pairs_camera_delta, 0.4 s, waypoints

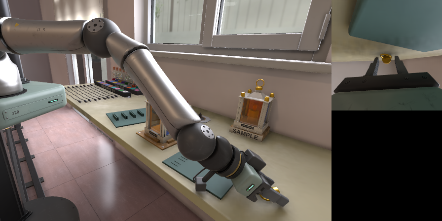R 246 181 404, 83 53 19, 0 -33 94, 44. Base. Camera 1052, 5 -94 -33

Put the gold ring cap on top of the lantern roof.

position x=+1 y=-1 z=+0 grip=-39 | base forward=+0 left=+0 turn_left=+0.0
